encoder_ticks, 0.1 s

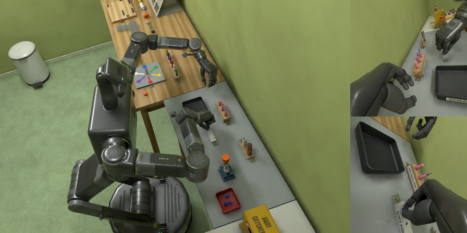R joints 87 11 -98 110 -144 68 -128, 425 110 30, 26 -10 -96, 58 81 7, 0, tips 14 37 125, 17 51 126, 7 43 72, -10 41 64, -21 39 58. L joints 71 80 -75 88 139 -58 -50, 452 368 78, -11 -41 -91, -72 66 -22, 20, tips 15 -30 124, 24 -65 126, 6 -64 125, -10 -40 66, -21 -39 60. Torso joints 229. Base. Camera 416 -1013 1466, -8 64 -76, 99 -3 -14
3038,2169,927,3299,410,2819,593,0,14,37,125,17,51,126,7,43,72,-10,41,64,-21,39,58,2857,2961,1196,3049,3628,1388,1475,20,15,-30,124,24,-65,126,6,-64,125,-10,-40,66,-21,-39,60,229,0,0,2048

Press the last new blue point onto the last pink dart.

3050,2170,936,3305,426,2825,590,0,15,41,124,17,49,125,7,43,72,-10,41,64,-21,39,58,2857,2962,1196,3050,3628,1388,1475,20,14,-30,124,24,-65,126,6,-64,125,-10,-40,66,-21,-39,60,229,0,0,2048
